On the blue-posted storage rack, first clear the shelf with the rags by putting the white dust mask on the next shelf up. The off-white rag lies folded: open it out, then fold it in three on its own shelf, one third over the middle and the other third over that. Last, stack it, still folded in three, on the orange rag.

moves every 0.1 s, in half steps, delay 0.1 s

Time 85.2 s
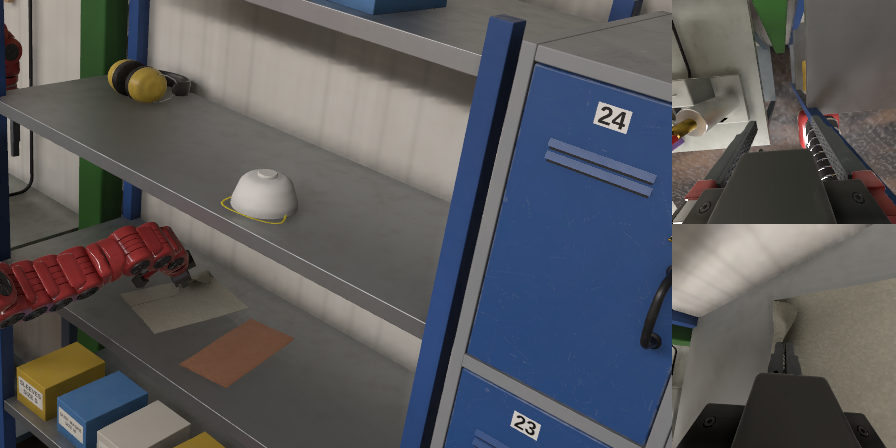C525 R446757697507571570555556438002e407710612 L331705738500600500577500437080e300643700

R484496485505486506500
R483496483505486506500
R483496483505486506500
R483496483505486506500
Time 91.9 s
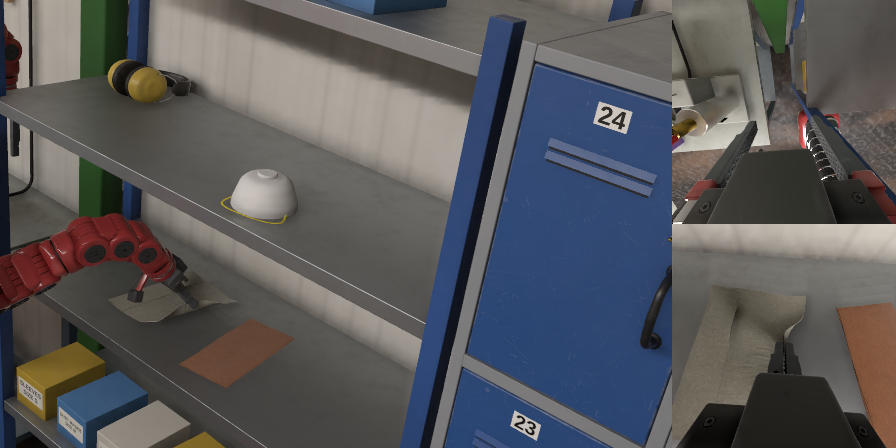C525 R455757674542579544573500432002e385713618 L330705738500600500577500437080e300643700

R524492476
R524490476500500497500
R515482484495500494500
R505474493490500488500
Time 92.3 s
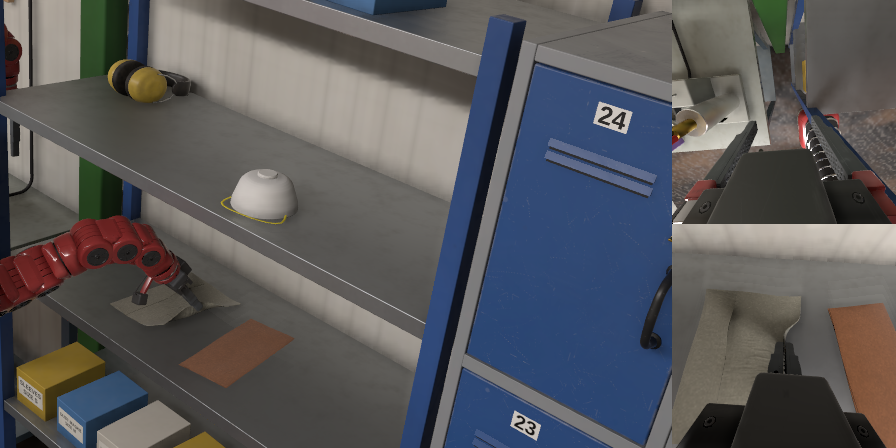C525 R459756671542579545573500431002e387714617 L330705738500600500577500437080e300643700

R492464507486500483500
R485462513483500480500
R483468514
hold
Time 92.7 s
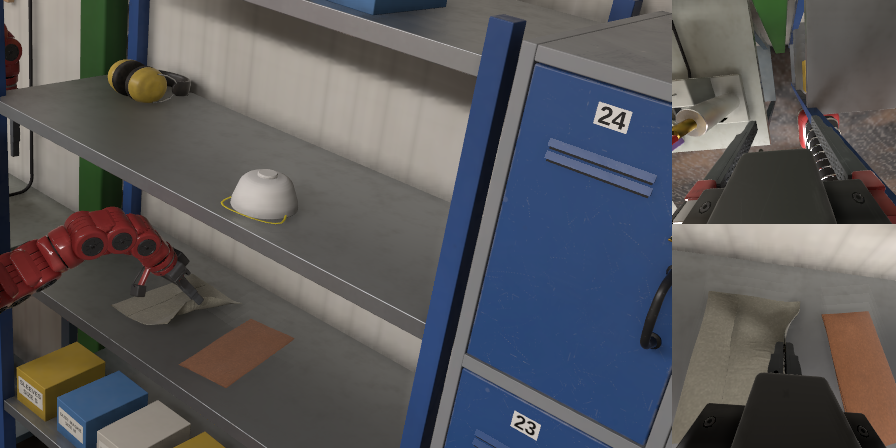C525 R458751672548578539573489432002e384712619 L330705738500600500577500437080e300643700

hold
R499496498499500498500
hold
hold
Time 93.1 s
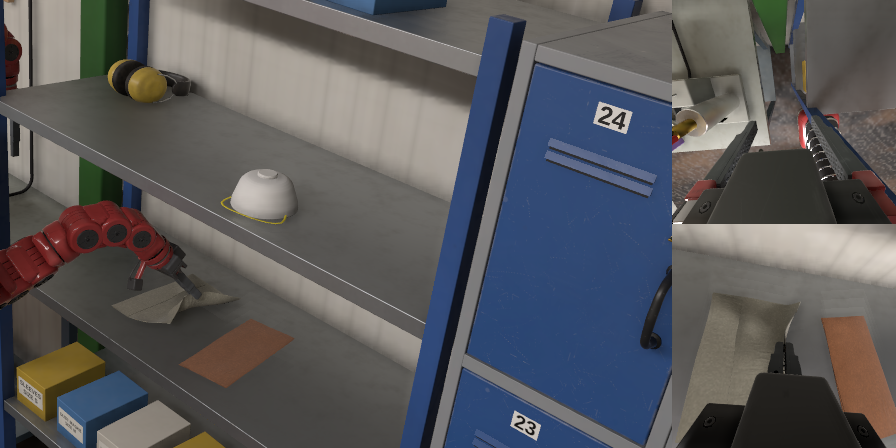C525 R457750673550578538572486432002e382712621 L330705738500600500577500437080e300643700

hold
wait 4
R485494510492500491500
R470490526483500483500
R456488538474500472500
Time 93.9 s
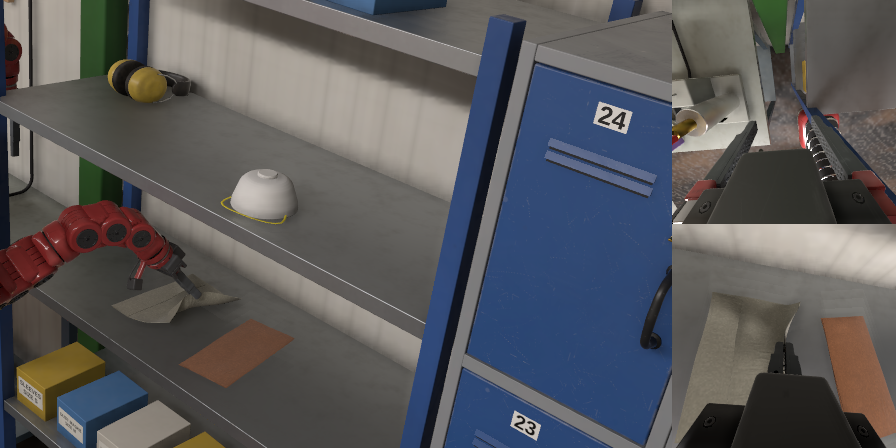C525 R456750673551578537572484432002e382712622 L330705738500600500577500437080e300643700

R450490543467500465500
R447490546465500462500
R447488548465500459500
R445488550465500459500
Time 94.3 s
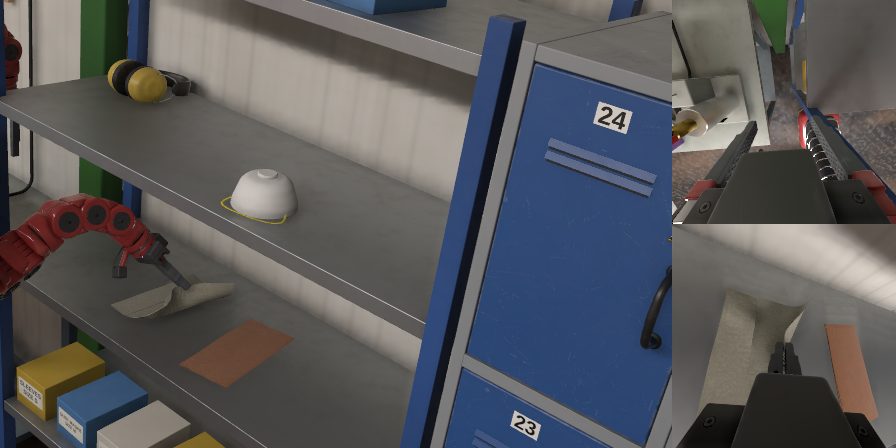C525 R449749680564573524568462437002e373713628 L330705738500600500577500437080e300643700

R447488548466500461500
R459492535475500471500
R477490520
hold
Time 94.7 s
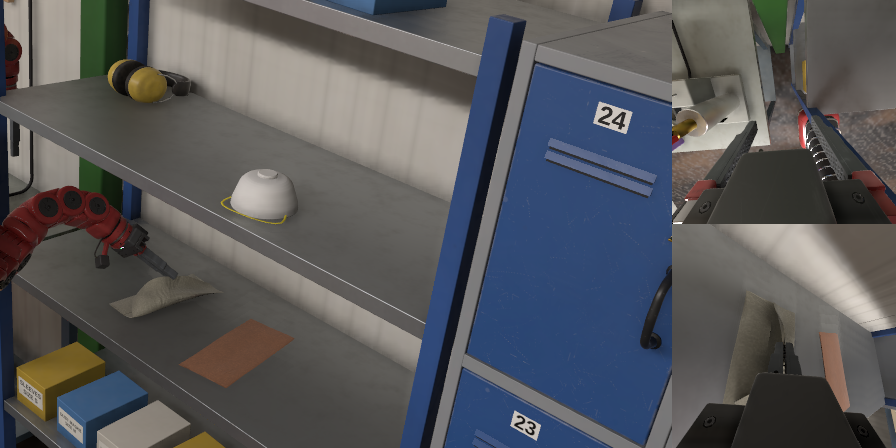C525 R442748687577563513558440445002e366714635 L330705739500600500577500437080e300643700

hold
hold
hold
hold
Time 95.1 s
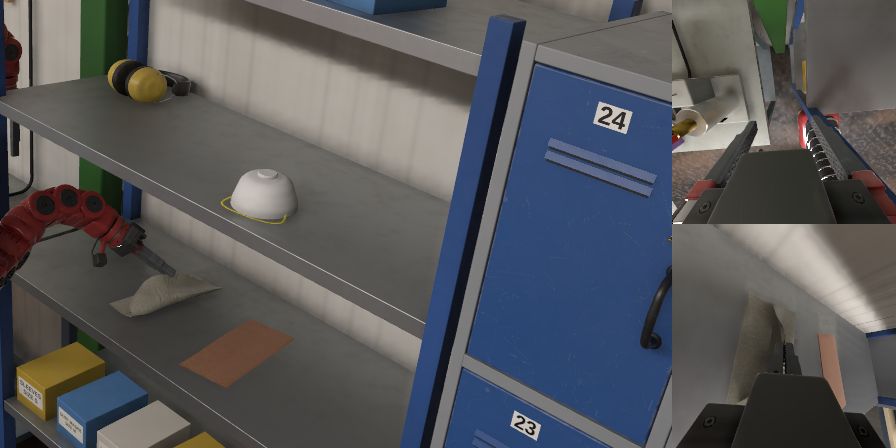C525 R441747688578562512557438446002e365714636 L330705738500600500577500437080e300643700

hold
R500498497
R497498500499500498500
R484504512493500495500
R468510525489500491500
R462524533489500491500
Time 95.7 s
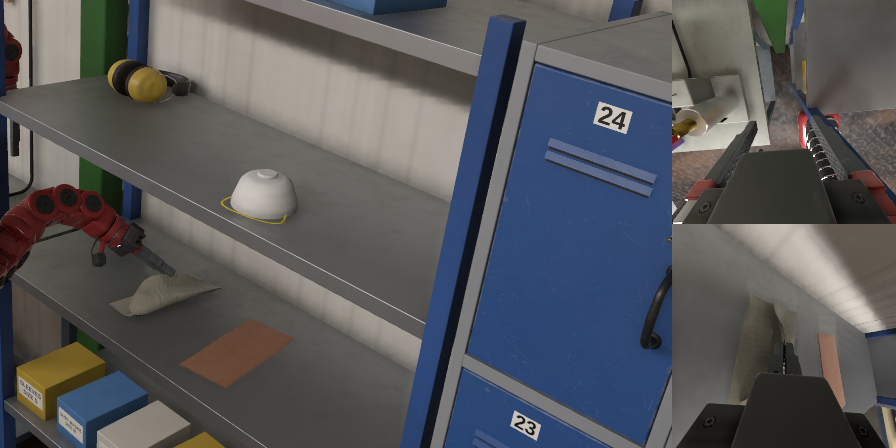C525 R440748688578561511557437447002e364714636 L330705738500600500577500437080e300643700

R464536531
R477542520
R488542508500500500510
R491530502
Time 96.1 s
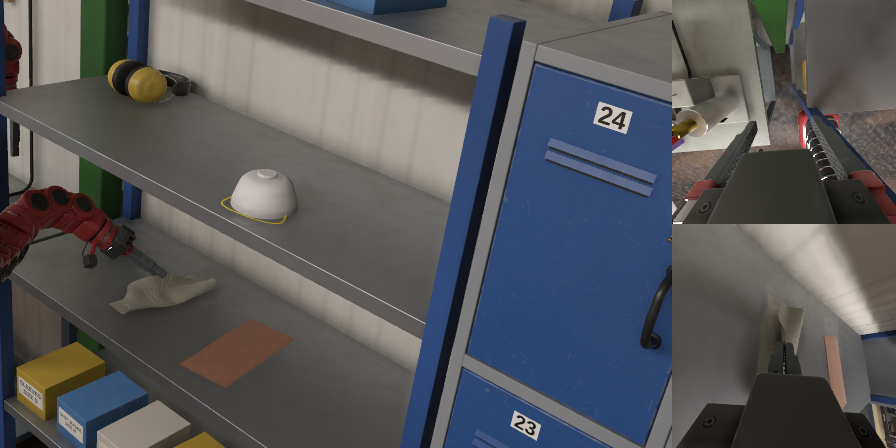C525 R435753693581558508554433449002e363714640 L330705739500600500577500437080e300643700

R485512507501500502514
R474496519505500506500
R465486530512500514504
R459480538520500520500
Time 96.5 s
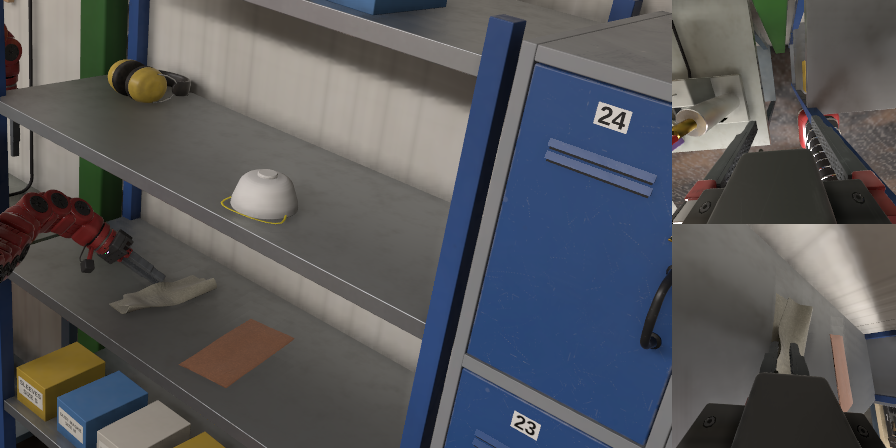C525 R433756695580559509555434449020e363714641 L330705738500600500577500437080e300643700

R456478535525500526504
R466474506526498528500
R475472468526498528505
R485468424528496529500e460508429 Le504500502
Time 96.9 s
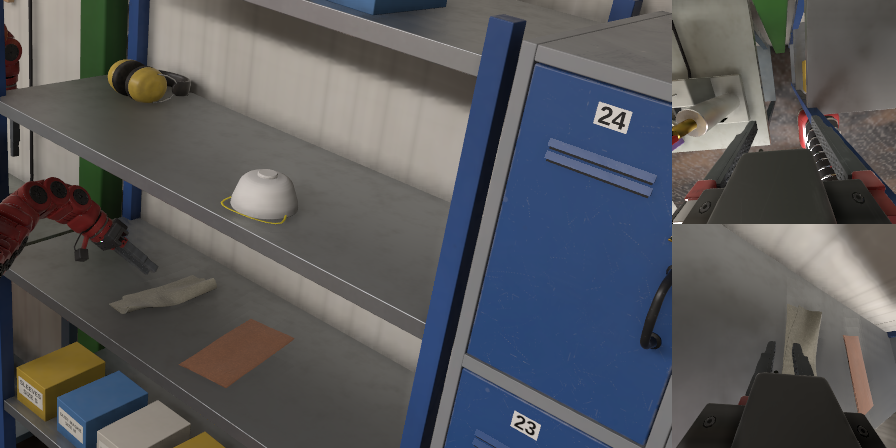C525 R427753700572567517562448442029e362710641 L330705739500600500577500437080e300643700

R493464390529498531506
R499458367530500535500
R504456351531502536506e449456425
R506460350530502535500e467458436
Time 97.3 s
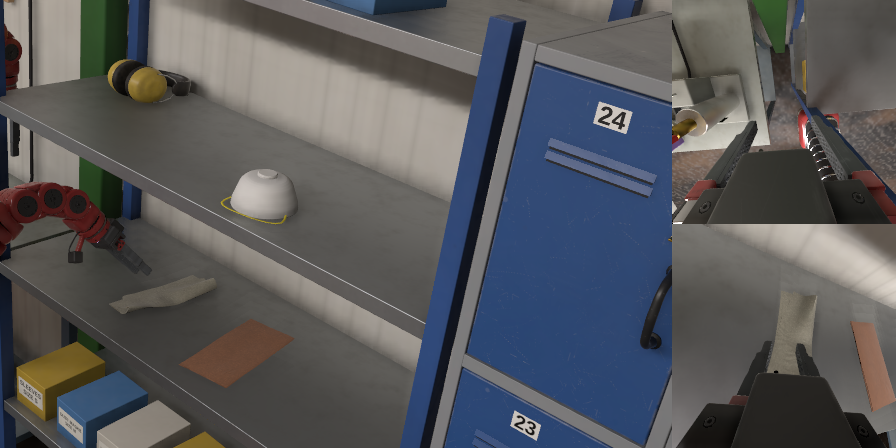C525 R424747686560575529571468437041e354711630 L330705738500600500577500437080e300643700

R504464354529502533503e487470445
R501468370526500530500e506484455
R498468393522500526500e518486469
R496472425516498518500e517484480
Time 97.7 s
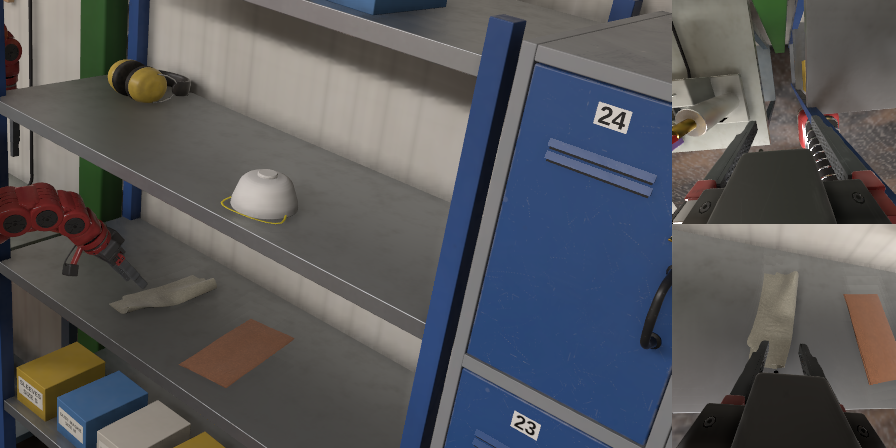C525 R425742665546579541574491433044e350705621 L330705738500600499577500437080e300644700

R498482454
hold
R499496490
R500498494500500500500
